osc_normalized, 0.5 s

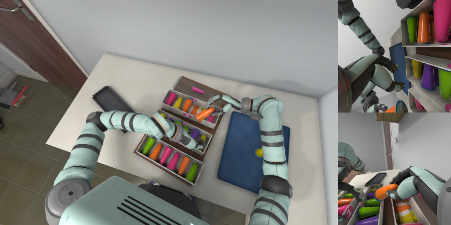R 542 -79 183, -51 65 -56, 63 73 27, 16, tips 13 25 104, 18 53 105, 3 55 105. L 428 -51 135, 58 -33 -74, 54 84 6, 37, tips 12 -14 104, 17 -63 105, 4 -63 105. Base. Camera 237 -29 760, 39 17 -91, 31 -95 -5

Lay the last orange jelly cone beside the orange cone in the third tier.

[-0.131, 0.011, 0.023, -0.154, 0.057, -0.032, 0.95, 0.000, 0.000, 0.000, 0.000, 0.000, 0.000, 0.000, 0.000, 0.000, 0.072, -0.009, 0.157, 0.093, -0.073, 0.050, 0.04, 0.007, 0.001, 0.000, -0.003, -0.008, 0.000, 0.000, -0.013, 0.000, 0.000, 0.000, 0.000]
